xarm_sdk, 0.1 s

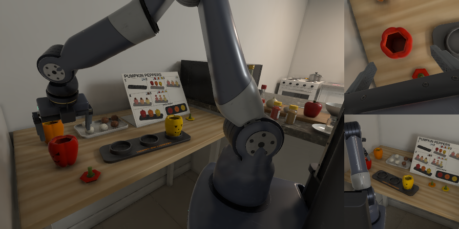R 574 100 1000, 36 -21 -91, -47 -88 1, 110. Base. Camera 116 431 1237, 32 -89 -33, -93 -35 5
arm.set_servo_cartesian([574.4, 100.3, 1000.0, 179.2, -24.8, -27.8])
arm.set_gripper_position(848)
base.move(0.0, 0.0, 0.0)

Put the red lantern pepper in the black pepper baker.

arm.set_servo_cartesian([582.9, 108.7, 994.1, 179.5, -24.6, -27.5])
base.move(0.1, 0.0, 0.0)
